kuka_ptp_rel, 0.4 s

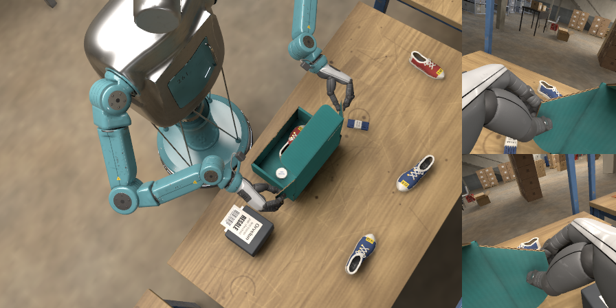R joints 41 43 -44 116 12 -60 116, 584 -159 990, 50 65 -56, 79 -61 0, 0, tips 14 42 123, 21 53 125, 4 56 126. L joints 61 54 -70 118 10 -57 138, 579 177 992, 53 -64 -56, -77 -64 0, 0, tips 15 -41 123, 20 -52 125, 3 -54 125. Torso joints 308. Base. Camera 799 -419 2398, -28 19 -94, 80 59 -12

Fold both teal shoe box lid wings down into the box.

R: PTP_REL {A1 -1.57, A2 -12.81, A3 -3.38, A4 2.84, A5 -18.82, A6 -21.38, A7 7.79}
R: SET_index({index_x -0.3, index_y -1.9, index_z -0.6})
R: SET_middle({middle_x -0.5, middle_y -1.6, middle_z -0.7})
L: PTP_REL {A1 -1.60, A2 -12.26, A3 -1.00, A4 2.94, A5 -8.95, A6 -26.26, A7 7.86}
L: SET_index({index_x 0.2, index_y 1.5, index_z -0.6})
L: SET_middle({middle_x 0.0, middle_y -1.7, middle_z 0.8})
SET_torso({t1 0.9})
